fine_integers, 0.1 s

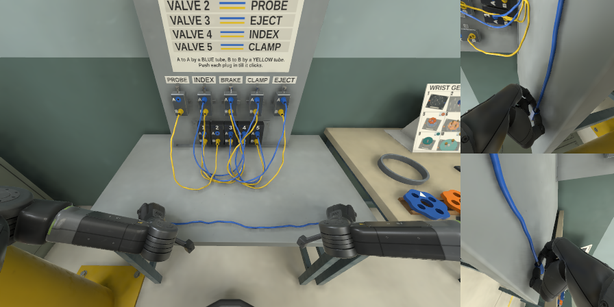R 370 -395 2, -6 -72 -70, 100 -9 0, 1, tips 18 35 105, 19 60 107, 7 43 65, -10 40 58, -21 40 53. L 379 294 2, 2 72 -70, -100 2 -1, 1, tips 18 -35 105, 18 -60 107, 6 -44 65, -10 -41 58, -21 -40 53. Base. Head 0 38. Camera 109 0 562, 75 0 -66, 0 -100 0
37015,-39486,161,18353,16804,-7737,120,1792,3545,10519,1855,5987,10707,656,4344,6489,-976,4040,5769,-2145,4034,5252,37870,29372,155,-17260,17621,7251,138,1770,-3545,10522,1835,-5987,10718,638,-4379,6510,-978,-4080,5766,-2146,-4049,5270,0,0,0,10,6559

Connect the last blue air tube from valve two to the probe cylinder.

37068,-39469,1611,18342,16824,-7807,0,2019,5401,9428,2234,4035,9486,655,4454,6316,-980,4101,5690,-2124,4072,5185,37918,29391,1636,-17247,17628,7333,0,2014,-5374,9402,2234,-4002,9509,637,-4376,6422,-982,-4163,5646,-2115,-4076,5229,4,2,0,7,6556
